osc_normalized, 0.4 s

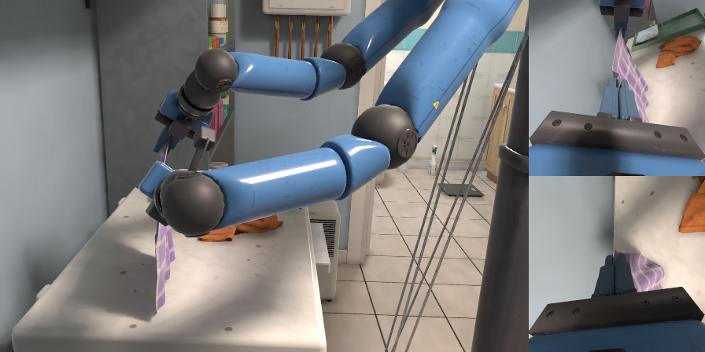R 671 102 244, 54 -42 -73, -84 -20 -50, 6. L 620 340 237, 37 -91 -20, -77 -18 -62, 6. Base. Camera 435 1150 502, 3 -96 -29, -100 -4 2

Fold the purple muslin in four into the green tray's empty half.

[-0.119, -0.022, -0.120, 0.010, 0.011, -0.015, 1.00, -0.104, -0.030, -0.121, 0.035, -0.001, -0.003, 1.00, 0.000, 0.000, 0.000]
